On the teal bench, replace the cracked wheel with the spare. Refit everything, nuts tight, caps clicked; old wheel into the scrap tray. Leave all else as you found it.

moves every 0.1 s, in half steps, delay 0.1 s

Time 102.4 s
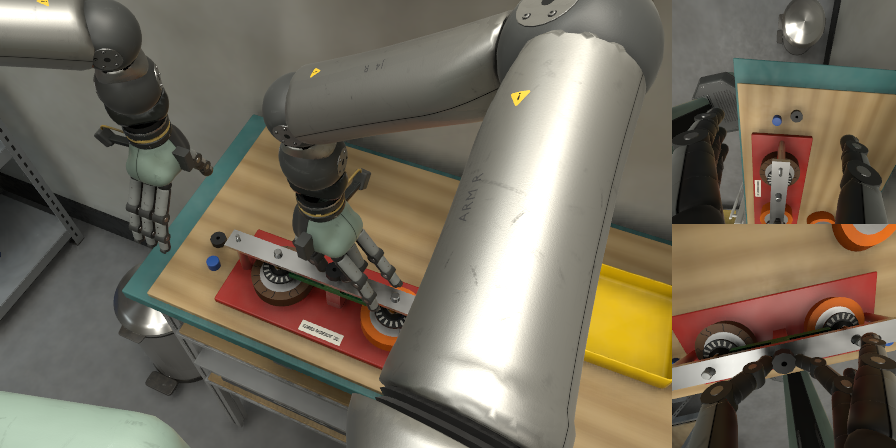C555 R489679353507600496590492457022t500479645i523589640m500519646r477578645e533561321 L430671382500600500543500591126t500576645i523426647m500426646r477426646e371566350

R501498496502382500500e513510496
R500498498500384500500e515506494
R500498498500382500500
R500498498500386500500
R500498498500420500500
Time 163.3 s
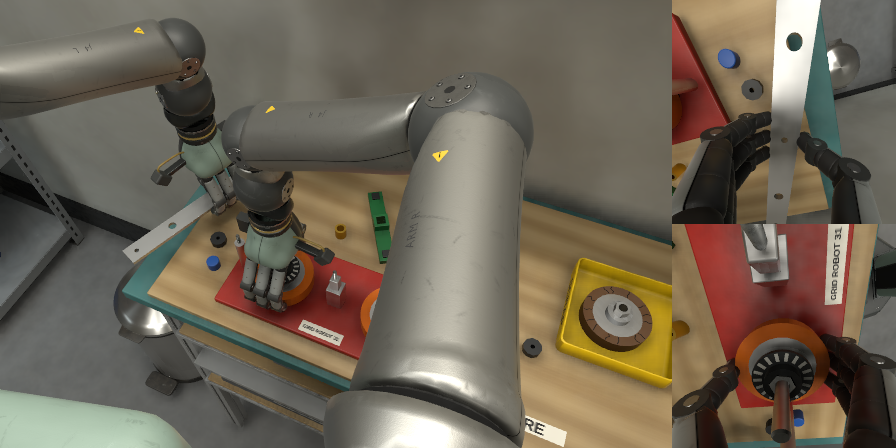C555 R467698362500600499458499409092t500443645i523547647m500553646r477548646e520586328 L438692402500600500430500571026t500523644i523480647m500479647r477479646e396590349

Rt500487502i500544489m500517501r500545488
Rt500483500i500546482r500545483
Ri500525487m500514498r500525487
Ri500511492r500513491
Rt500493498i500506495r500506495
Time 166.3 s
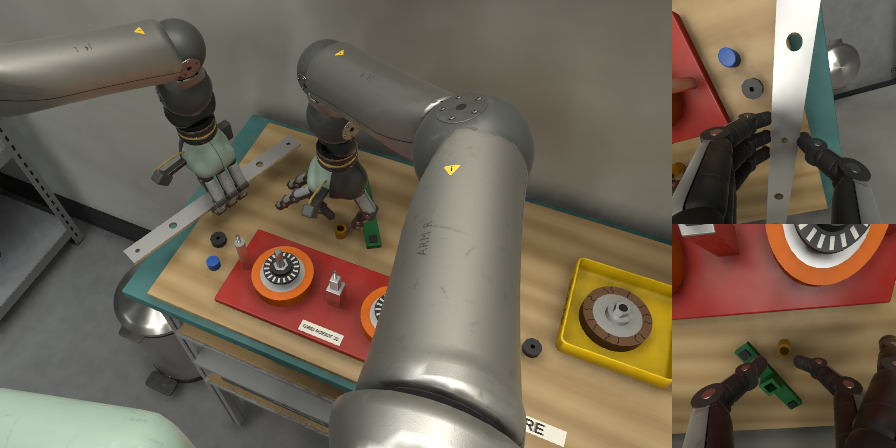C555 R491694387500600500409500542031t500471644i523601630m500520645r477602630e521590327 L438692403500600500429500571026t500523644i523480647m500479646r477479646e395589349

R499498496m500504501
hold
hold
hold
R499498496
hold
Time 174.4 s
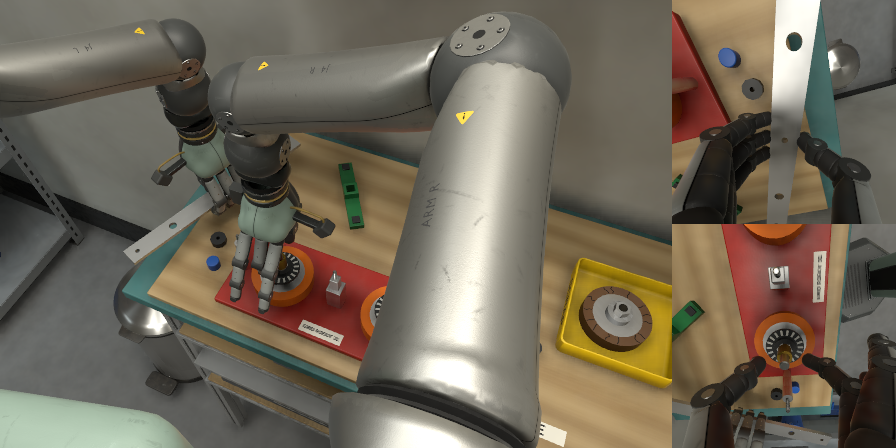C555 R469679363500600501458501409042t500470645i523595636m500529646r477595636e524571327 L438692403500600500429500571026t500523644i523480646m500479646r477479646e396589349

R561462540500546500500i500505496e526490489
R575484548498554500500e525508491
R580502551498560500500e519516494
R580520551500560500500
R576530550500556500500
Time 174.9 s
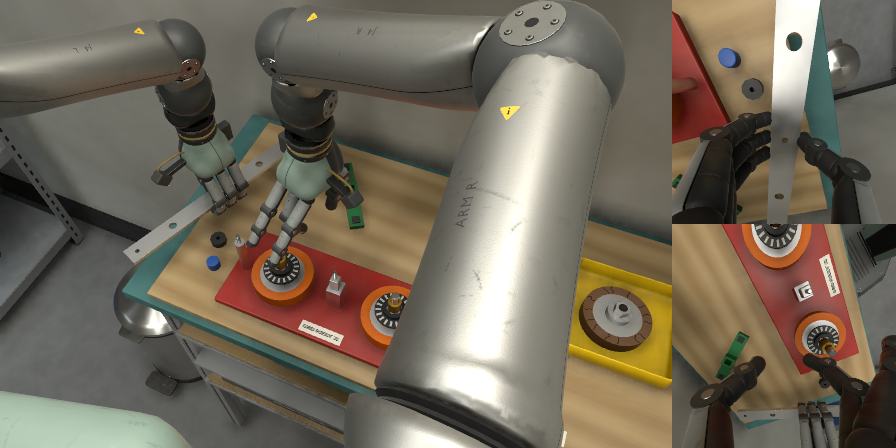C555 R485672374500600500424500435042t500469645i523602629m500529646r477602629e530568324 L438692403500600500429500571026t500523645i523480646m500480646r477479646e396589349

R573540546500554500500
R567546543502550498500
R560558538502546498500
R549564530502538500500
R530556518502524500500
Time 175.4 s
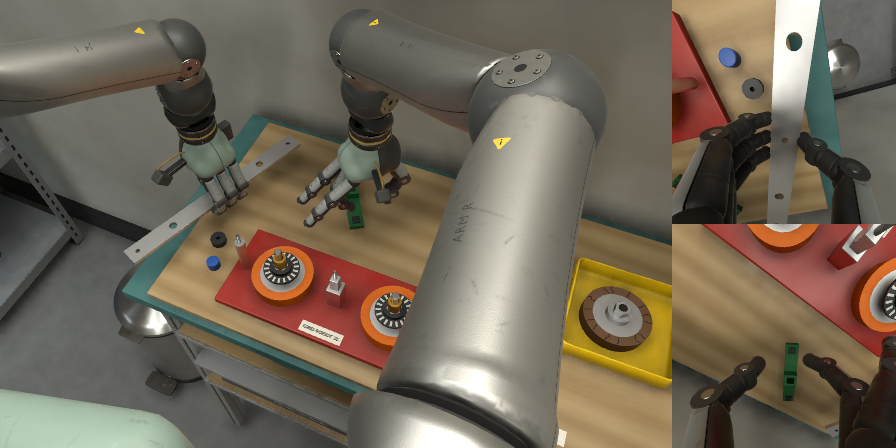C555 R504684387500600500402500479042t500469645i523602629m500529646r477602629e530580324 L438692403500600500429500571026t500523645i523480646m500480646r477479646e395589349

R515540508502510498500
R504522501
hold
R499498496500500500500
hold
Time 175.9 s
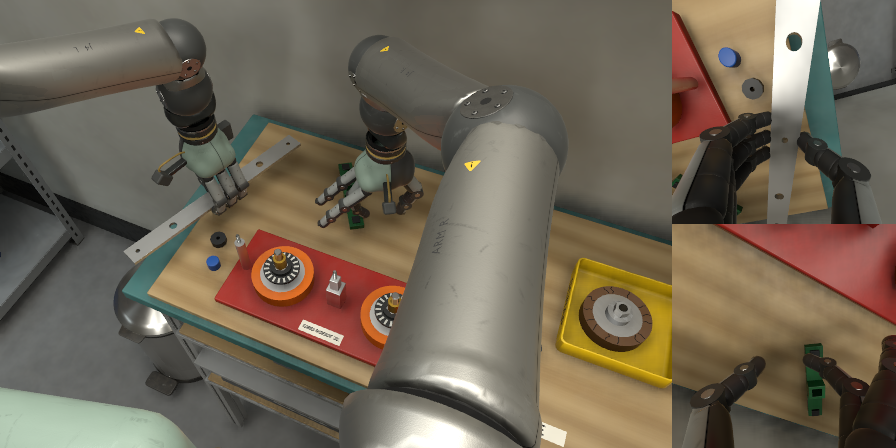C555 R508694390500600500400500490042t500469645i523602629m500529646r477602629e526587325 L438692403500600500429500571026t500523645i523480646m500480646r477479646e395589349

hold
hold
Re492516499
Re492526499
Re492532497
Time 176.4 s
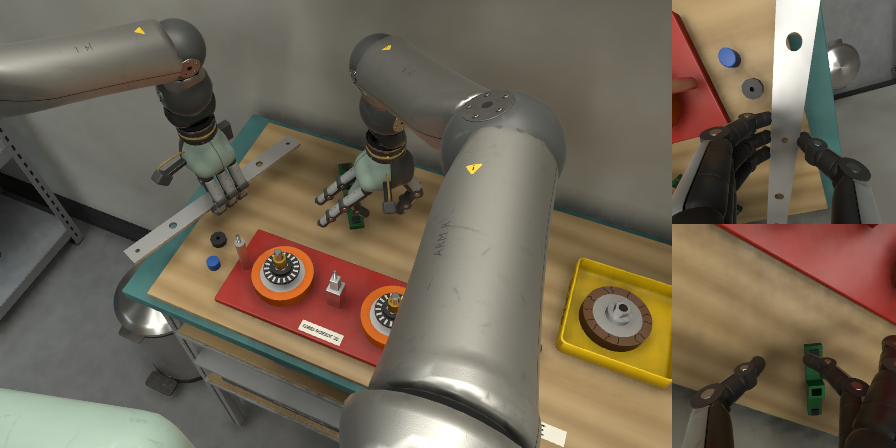C555 R508694391500600500400500490042t500469645i523602629m500529646r477602629e526588325 L438692403500600500429500571026t500523645i523480646m500480646r477479646e395589349

Re490534497
Re488534498
Re488530496
Re486532498
Re484530498
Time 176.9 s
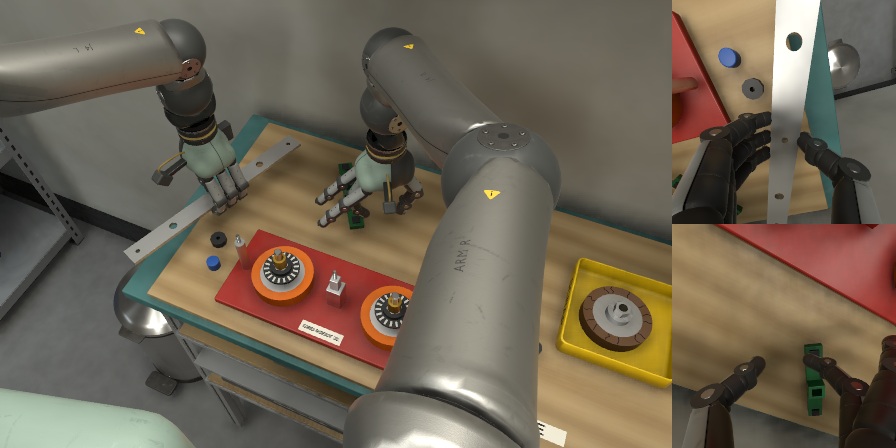C555 R508694391500600500400500490042t500469645i523602629m500529646r477602629e527596324 L438692403500600500429500571026t500523645i523480646m500480646r477479646e396589349

R499500494e484528498
Re484526498
R499498494500502498500e482524502
Re482522500
Re482522500
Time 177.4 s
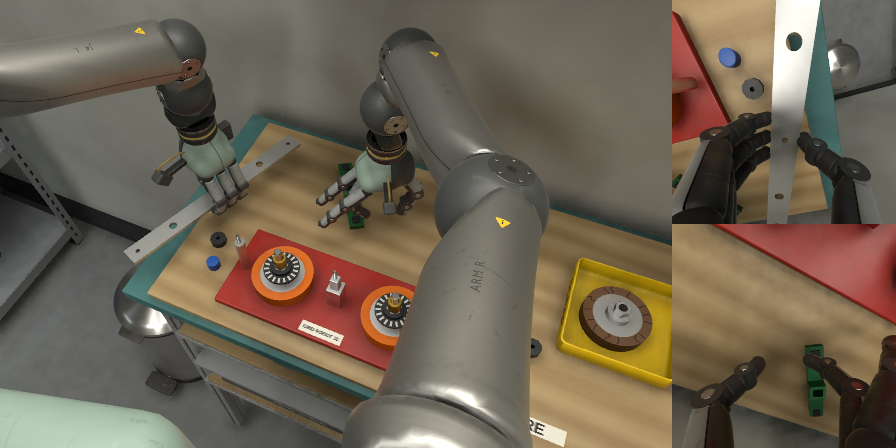C555 R509694391500600500400500491042t500469645i523602629m500529646r477602629e526604322 L438692403500600500429500571026t500523645i523480646m500480646r477479646e396589349

R494498501
R482494518500498500500
R474488533
R474488529
R481490522
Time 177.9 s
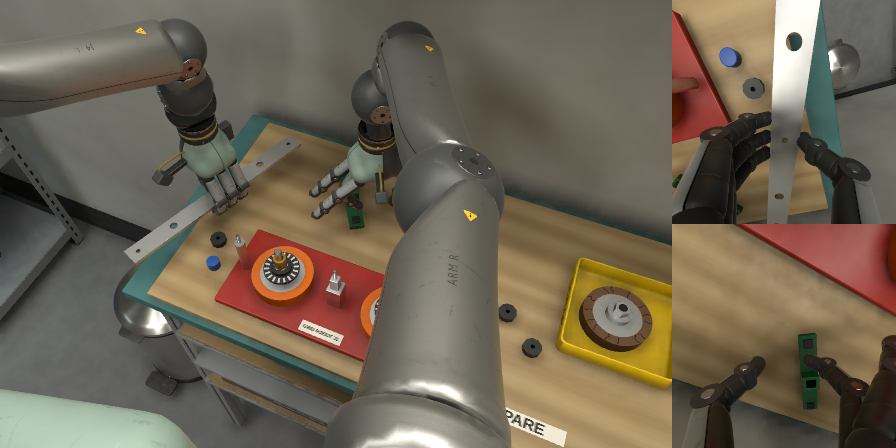C555 R505693396500600500401500490042t500469645i523602629m500529646r477602629e517603325 L438692403499600500429500571026t500523645i523480646m500480646r477479646e396589349

R487488523506498499500e441478517
R488488513504498499500e477490505
R492500499498500500500e490496501
R486502498e490498501
R485496504498500500500e496500499
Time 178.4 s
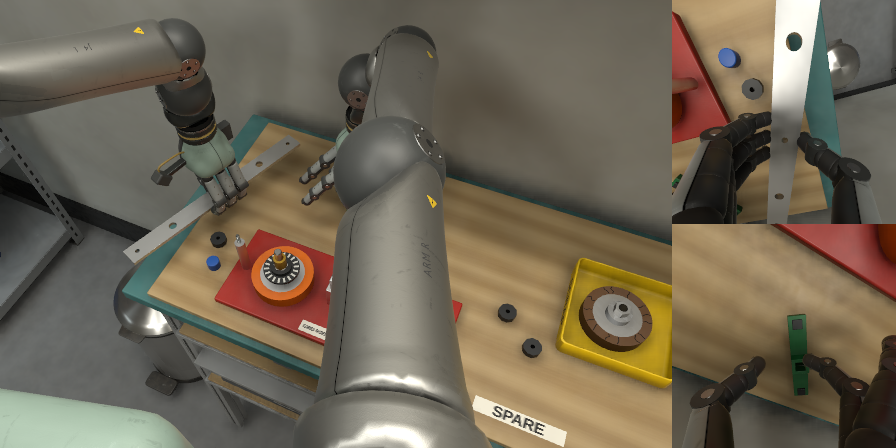C555 R501692402500600500401500489042t500469645i523602629m500529646r477602629e504598329 L438692402500600500429500571026t500523645i523480646m500480646r477479646e395589349

R487494510500500498500
R482498512
R477504519 Lt500473488i500516494m500516494
R480510518500498500500
R489508507
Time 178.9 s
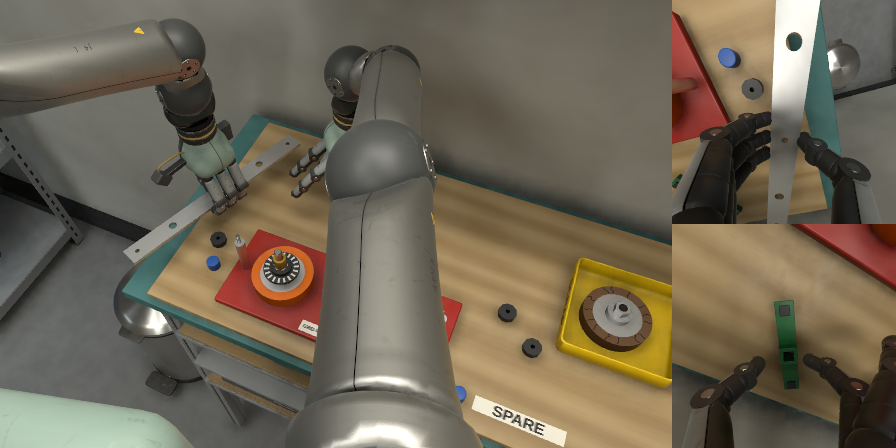C555 R496693407500600500401500488042t500469645i523602629m500529646r477602629e502599329 L438692403500600500429500571026t500523645i523480646m500480646r477480646e395589349

hold
hold
hold
hold
R499496494
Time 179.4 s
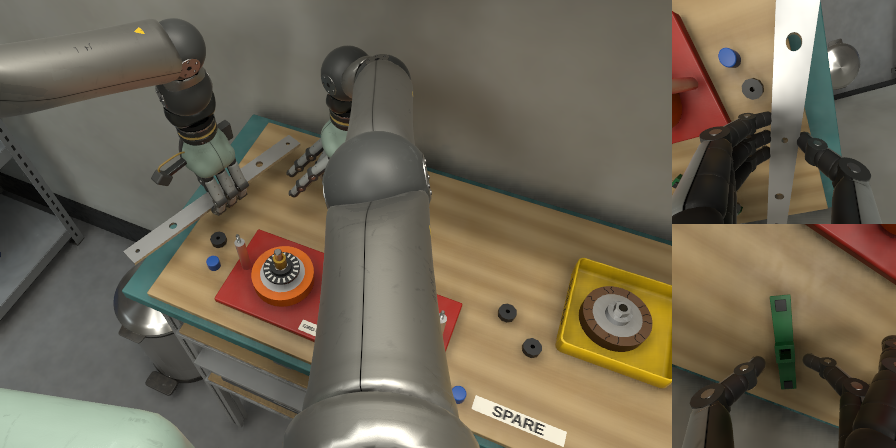C555 R495694409500600500401500488042t500469645i523602629m500529646r477602629e501602328 L438692403500600500429500571026t500523645i523480646m500480646r477480646e395589349

R497506496t500504500m500497500
R494518497500498500500t500505500m500496500
R497526494t500505500m500496500
R499528492t500505500m500496500
R499522492t500505500m500496500
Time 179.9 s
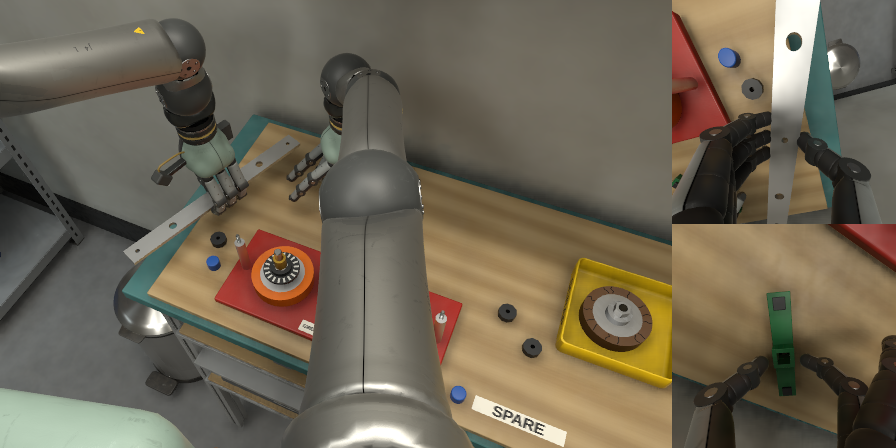C555 R495699410500600499401500487034t500474645i523602629m500526646r477602629e500606327 L438692403500600500429500571026t500523645i523480646m500480646r477480646e395589349

R499514490t500505500m500496500
R499504492t500505500m500496500
Rt500505500m500496500
Rt500505500m500496500
Rt500503499m500495499
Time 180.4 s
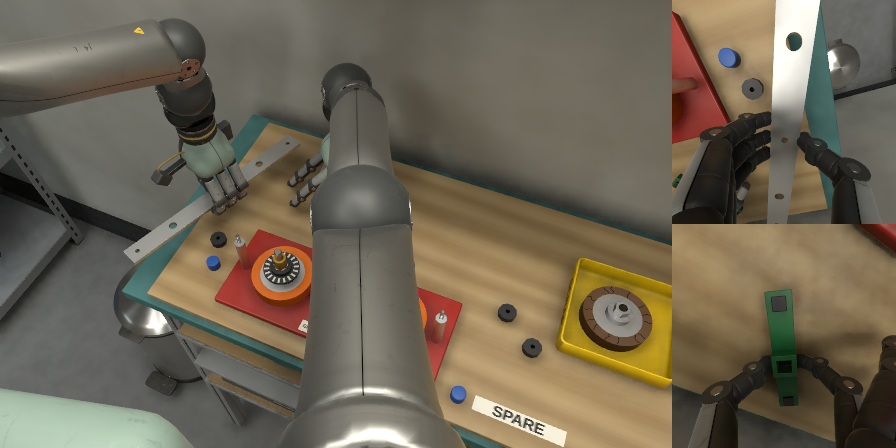C555 R495702410500600500401500487024t500480645i523602629m500521647r477602629e498610325 L438692403500600500429500571026t500523645i523480646m500480646r477480646e395589349

Rt500511496i500496504m500483494r500497503
R500494488t500518492i500494505m500472487r500494505
R499490490t500520491i500494505m500470485r500494505e505512493
R499480490t500521491i500494505m500470486r500494505
R496464481500496502500i500494505m500470486r500494505e517554474
R498448471500490502500i500493505r500494505e516564466
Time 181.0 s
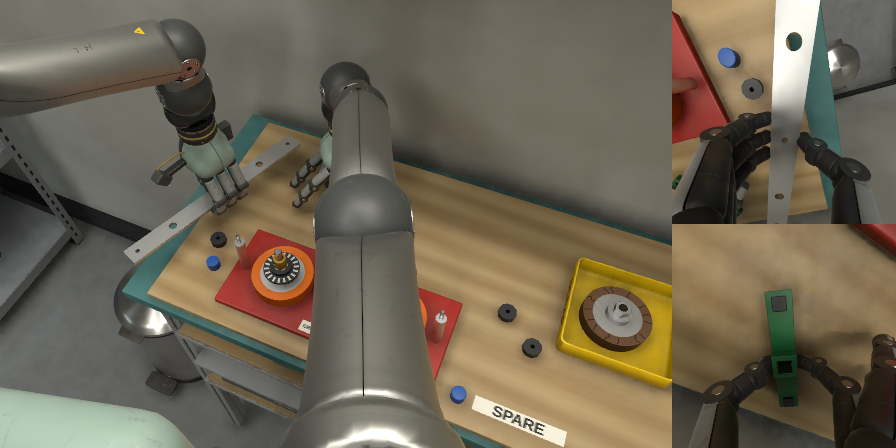C555 R495701410500600500401500487020t500482644i523596635m500519646r477596634e499613324 L438692403500600500429500571026t500523645i523480646m500480646r477480646e395589349

R494438451500480502500r500494504e505566460
R488428434500468500500
R488432420500460500500i500496502
R486440418498458502500i500495503
R490462436498468500500
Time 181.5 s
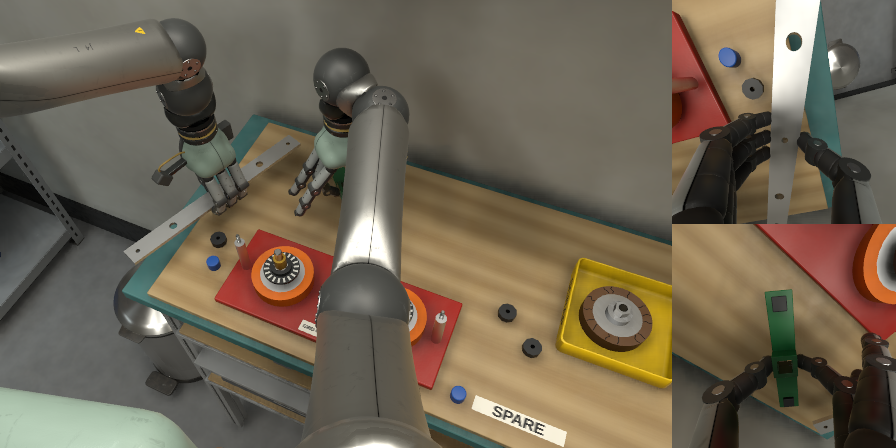C555 R494685396500600501406501465020t500482644i523588640m500519646r477586642e495635310 L438692403499600500429500571026t500523645i523480646m500480646r477480646e396589349

R493480459498480500500i500495503e468518480
R495488473496486499500e490518483
R497488475496486499500e499520480
R497486475498488500500e507522475
R495486473500490500500e516524472
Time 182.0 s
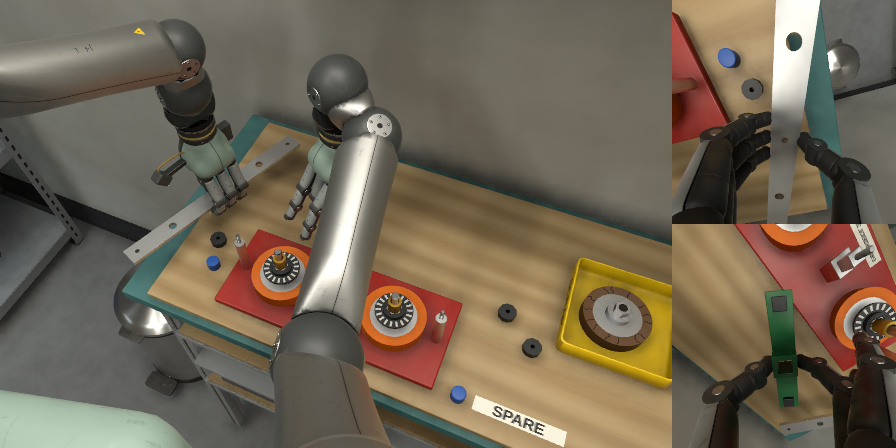C555 R493679385501600500415501447020t500482644i523582644m500519646r477585643e485643302 L438692403500600500429500571026t500523645i523480646m500480646r477480646e396589349

R497486473500488500500e530526472
R497490475500488500500e548526474
R496496481502492500500e540516483
Re519504494
R499498496500500502500 Li500516495r500518493
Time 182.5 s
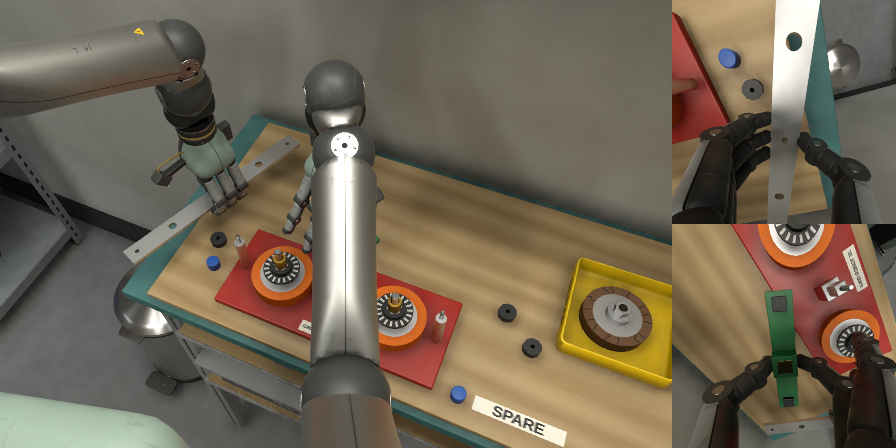C555 R492676379501600501421501438020t500482644i523582644m500519646r477585643e493650294 L438692402500600500429500571026t500523645i523480646m500480646r477480646e396589349

hold
hold
hold
hold
R502496500
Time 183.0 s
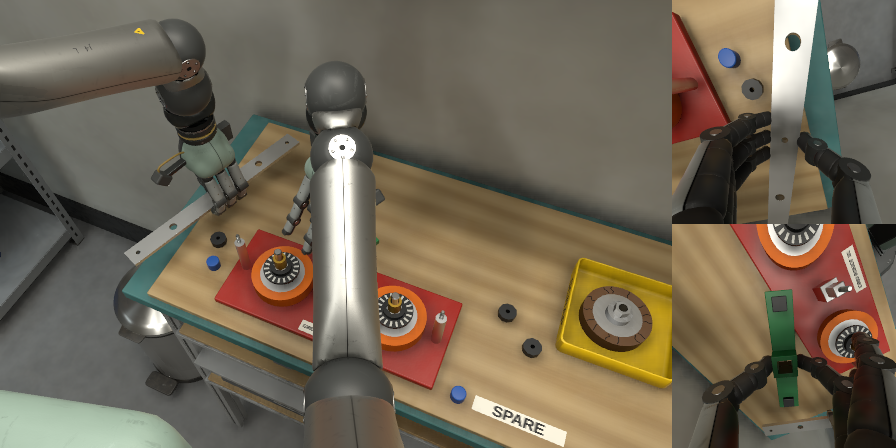C555 R492676379500600500421500438020t500482644i523582644m500519646r477585643e493650294 L438692402500600500429500571026t500523645i523479647m500480646r477480646e396589349

R507492507502500498500
R516482514504502497500
R525472523509504493500
R534462535513506492500e511480528
R535454541515504490500e508474531
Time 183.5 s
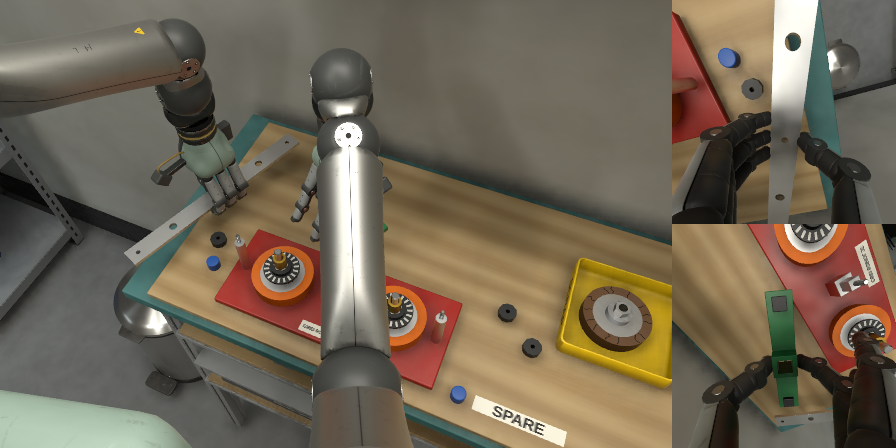C555 R496672384504600505420506440020t500482644i523582644m500519646r477585643e495648296 L438692403500600500429500571026t500523645i523479647m500480646r477480646e396589349

R533444544518504488500e514472534
R531438544520504484500e520472533
R525438540522502483500e518474531
R518442535522498483500e515478524
R511450528522494483500e514484516
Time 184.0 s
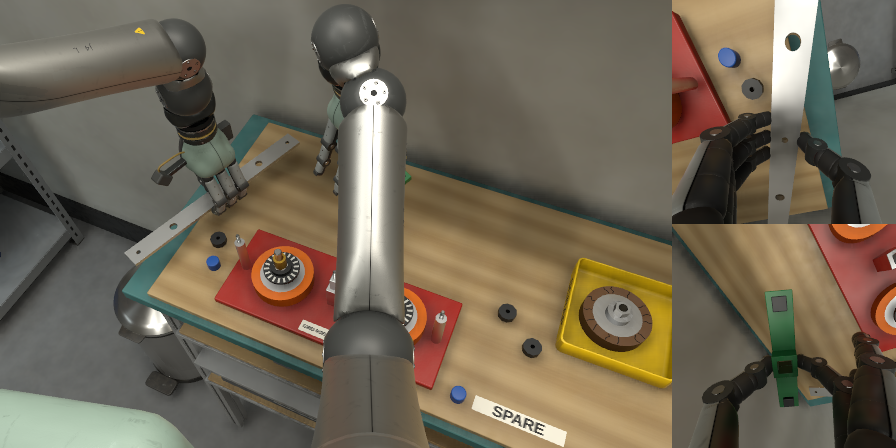C555 R505657396517596523421527445020t500482644i523582644m500519646r477585643e498642303 L438692403500600500429500571026t500523645i523479647m500480646r477480646e396589349

R504458519524490483500e513492508
R499470508524488483500e512498500
R498482500522488485500e515504494
R499492492522488487500e517508490
R500500486520488488500e522510487
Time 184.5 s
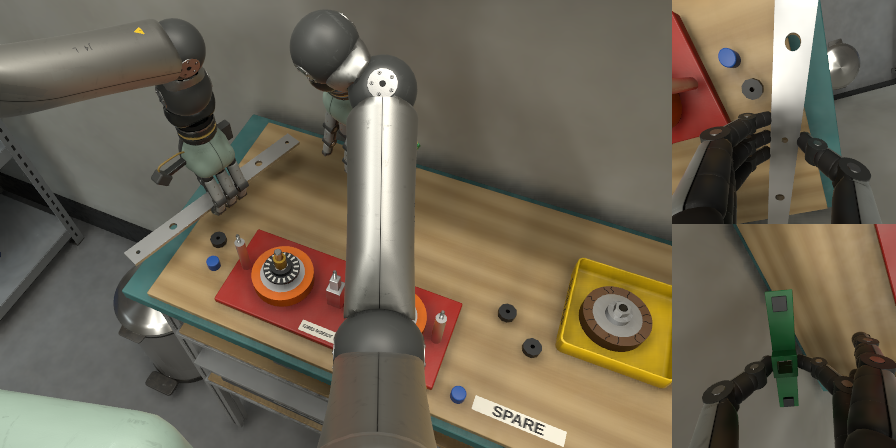C555 R506649401528585545432550447020t500482644i523582644m500519646r477585643e501641304 L438692403500600500429500571026t500523645i523479647m500480646r477480646e396589349

R503506480519488490500e530510486
R507512477517490490500e544508483
R509516473515492492500e569504481
R511514475513494494500e587494479
R511512475511494495500e595484482
